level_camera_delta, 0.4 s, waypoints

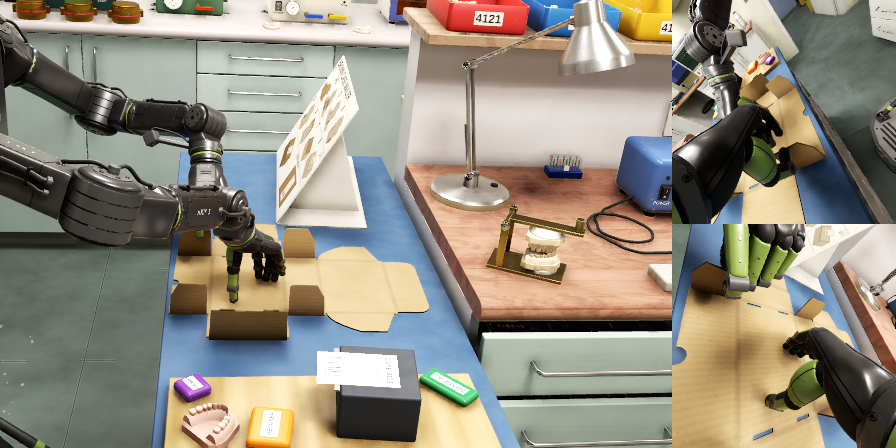R -103 761 1324, 0 100 0, 44 0 90, 78, tips 14 3 125, 21 97 125, 4 95 124, -13 98 122, -28 98 105. L -204 724 1427, 2 99 -12, -17 12 98, 9, tips 18 -33 102, 17 -70 108, 6 -43 74, -10 -40 66, -22 -39 60. Base. Camera 778, 3 43 90, 100 -8 0

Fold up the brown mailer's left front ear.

R496521493500500501506t501494500m500502501r500500500l500500500 L505535455500500501509t500508506i499500500m500500500r500500500l500500500 B500500501
